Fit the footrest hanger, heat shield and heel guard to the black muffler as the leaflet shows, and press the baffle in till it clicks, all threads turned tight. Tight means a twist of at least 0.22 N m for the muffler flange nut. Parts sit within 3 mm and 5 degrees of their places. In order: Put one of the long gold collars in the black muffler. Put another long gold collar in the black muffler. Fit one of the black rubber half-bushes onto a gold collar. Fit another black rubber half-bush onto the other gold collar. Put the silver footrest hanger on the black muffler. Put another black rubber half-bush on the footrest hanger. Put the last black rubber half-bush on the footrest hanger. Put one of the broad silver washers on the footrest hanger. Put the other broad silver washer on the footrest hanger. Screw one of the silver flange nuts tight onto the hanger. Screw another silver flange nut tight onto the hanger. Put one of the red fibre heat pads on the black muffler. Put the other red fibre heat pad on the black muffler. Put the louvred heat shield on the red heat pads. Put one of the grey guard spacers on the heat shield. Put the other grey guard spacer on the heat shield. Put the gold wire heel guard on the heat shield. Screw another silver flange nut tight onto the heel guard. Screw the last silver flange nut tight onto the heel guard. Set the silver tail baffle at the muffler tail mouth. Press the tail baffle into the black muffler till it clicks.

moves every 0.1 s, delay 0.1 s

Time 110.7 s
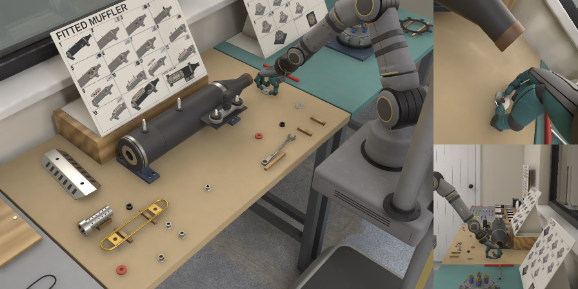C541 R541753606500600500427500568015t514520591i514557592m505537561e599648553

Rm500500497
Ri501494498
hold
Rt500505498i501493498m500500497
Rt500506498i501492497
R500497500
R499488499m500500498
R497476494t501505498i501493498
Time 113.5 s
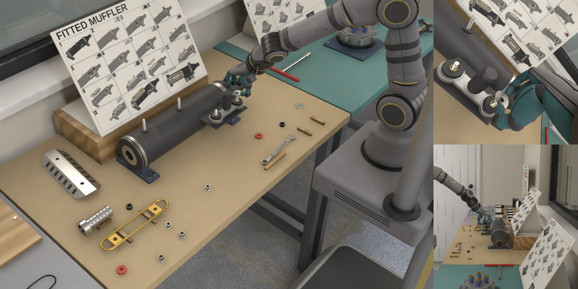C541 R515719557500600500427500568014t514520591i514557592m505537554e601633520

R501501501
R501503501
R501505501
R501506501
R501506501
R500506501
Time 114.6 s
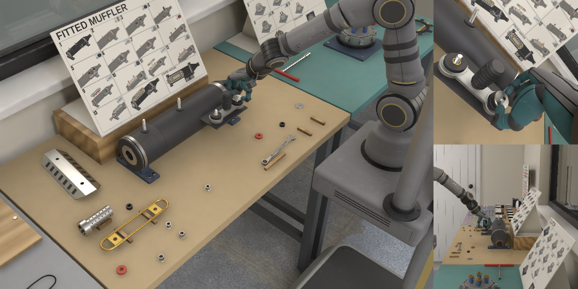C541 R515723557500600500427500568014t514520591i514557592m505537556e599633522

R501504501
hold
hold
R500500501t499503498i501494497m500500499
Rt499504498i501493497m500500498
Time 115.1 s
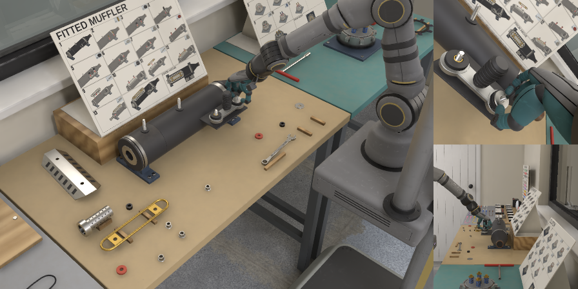C541 R515725557500600500427500568014t514520591i514557592m505537556e599634523

hold
Ri501494498m500501498
hold
hold
Rt500503499i501495498
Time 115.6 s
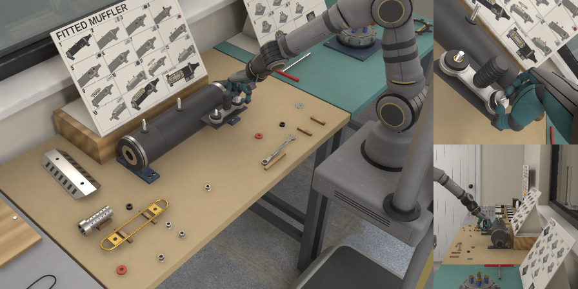C541 R515725557500600500427500568015t514520591i514557592m505538553e599634523

R500500500t500501499i500498499
Rt500499500i500501500
hold
Rt500497500i500502500
Rt500497500i500503500
Rt499495500i499506500m500499502
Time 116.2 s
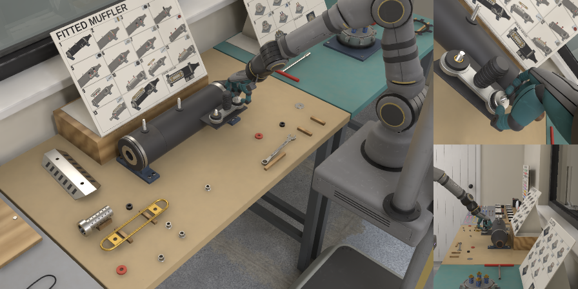C541 R515725557500600500427500568017t514519591i514558592m505538553e599634523

Rt499495500i499507500m500499505
Rm500498506
Rm500499506
Rm500500504
Rm500501503
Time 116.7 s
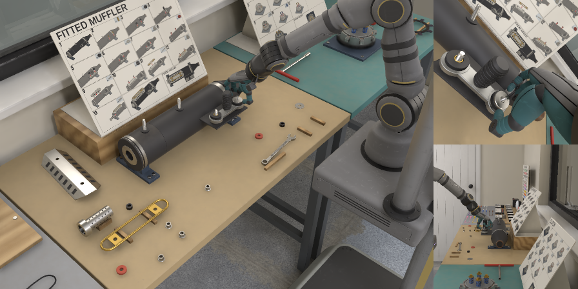C541 R515725557500600500427500568025t513513591i513566592m505536559e599634523

R501499501
Rm500500501
R500498501
R500489501
R500476501
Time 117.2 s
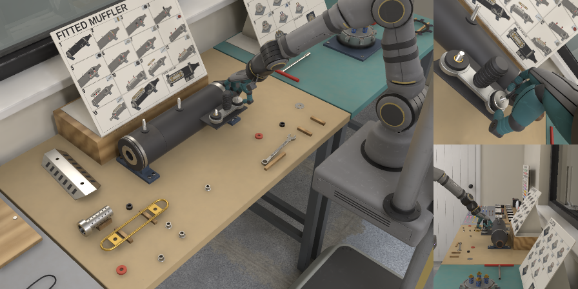C541 R515724557500600500427500568026t513513591i513566592m505537562e599634523

R500464501
R500459500
R500463500
R500470500
R500482501
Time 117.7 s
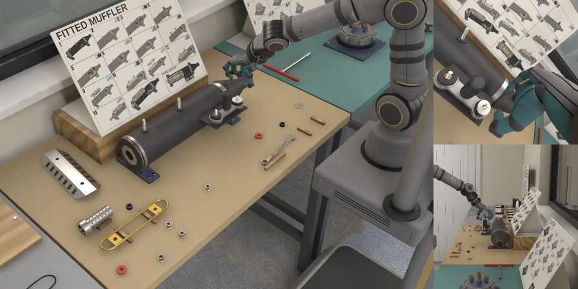C541 R515709557500600500427500568026t513513591i513566592m505537562e604632518

hold
hold
hold
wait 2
B498502500
B493511500
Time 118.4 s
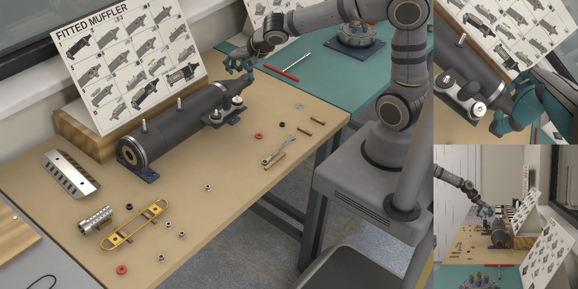C541 R515706557500600500427500568026t513513591i513566592m505537562e606631517

B486523500
R500499497 B479534499
B473542499
B469548499
B469549500
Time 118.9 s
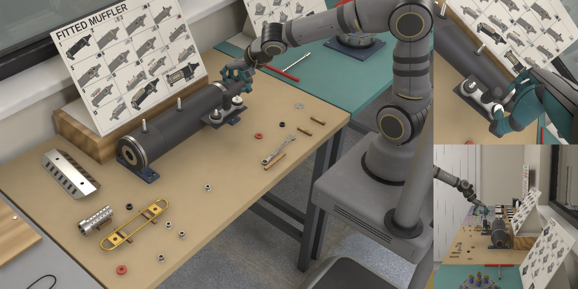C541 R513706541500600500427500568026t513513591i513566592m505537562e603631501

B471547500
B474541499
R500500502 B479532499
B487520500
hold
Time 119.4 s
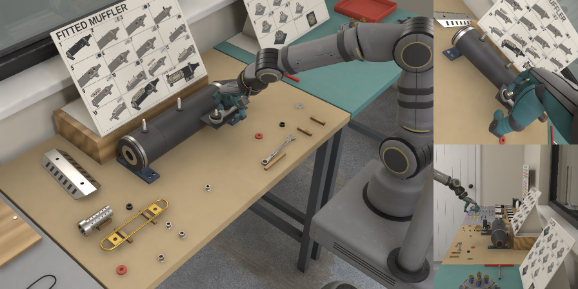C541 R508706513500600500427500568026t513513591i513566592m505537562e598631474

hold
hold
hold
hold
hold
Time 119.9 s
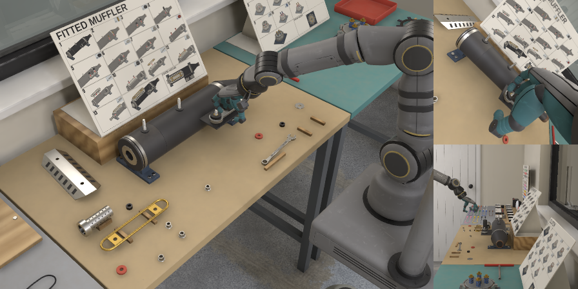C541 R507706512500600500427500568026t513513591i513566592m505537562e598631472

R502501504
R512507516
R524515530
R533521542
R537523547
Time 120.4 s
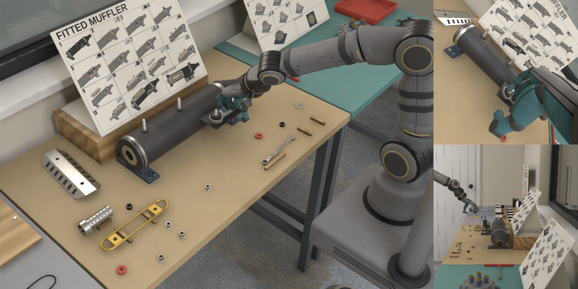C541 R511708517500600500427500568026t513513591i513566592m505537562e598631472

R538524549
R538524549
R538524549
R539524549
R539524549
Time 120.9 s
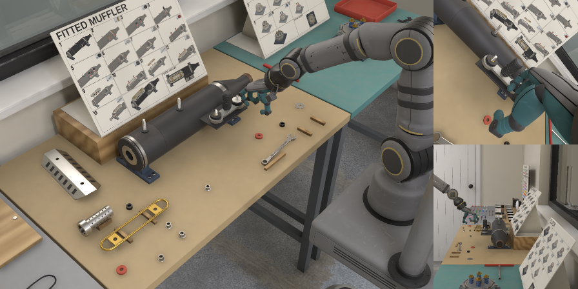C541 R528719538500600500427500568026t513513591i513566592m505537562e599632477

R539524549
R538524549
R538524548
R538524548
R538524548
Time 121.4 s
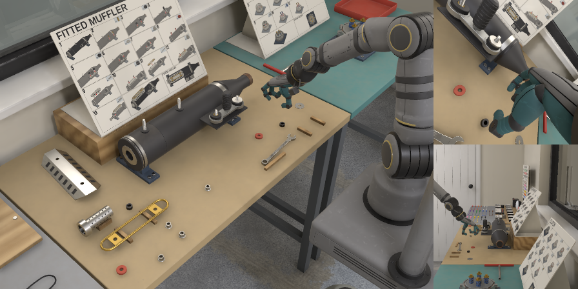C541 R545730560500600499427500568026t513513591i513566592m505537562e603636493

R538524548
R537524547
R534522543
R528518536
R518511522
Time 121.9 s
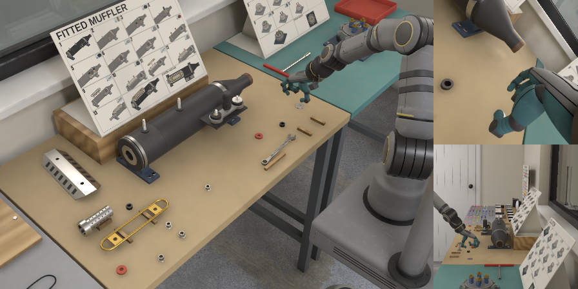C541 R562741581500600499427500568026t513513591i513566592m505537562e613647510

R508505510
hold
hold
R500500500
R500501500
R500509500
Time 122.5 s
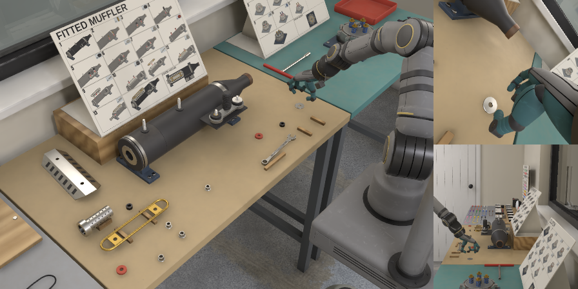C541 R567744586500600500427500568026t513513591i513566592m505537562e616651514

R499518500
R499523500
R499522500
R500514500
R500506500
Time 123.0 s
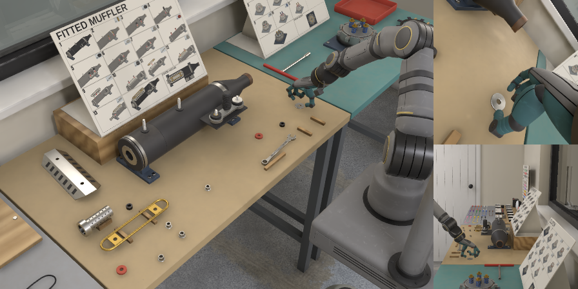C541 R567751586500600500427500568026t513513591i513566592m505537562e616655517

hold
Rt500503500i500497500
Rt501505500i501495500
hold
Ri501495500
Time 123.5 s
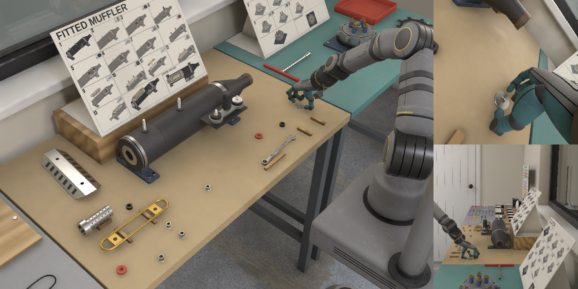C541 R567753586500600500427500568021t513516591i514563591m505537562e617656518

Ri500495500
Rt500501500i500495500
Rt500502500i500495500
Rt500504500i500495500
Rt500502500i500499500
Rt500502499i500498499
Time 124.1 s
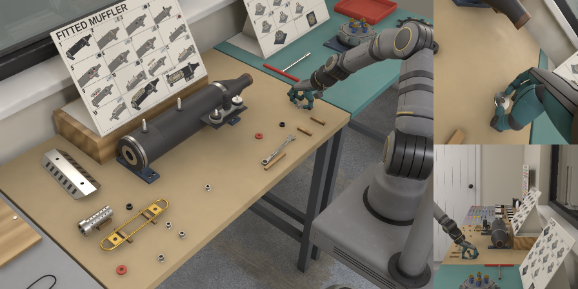C541 R567753586500600500427500568015t514519591i514556592m505537562e617656518

Rt501503498i501496498m500500498
Rm500500497
Rt500504498i501494498
Rt500505498i501493498m500500497
hold
hold
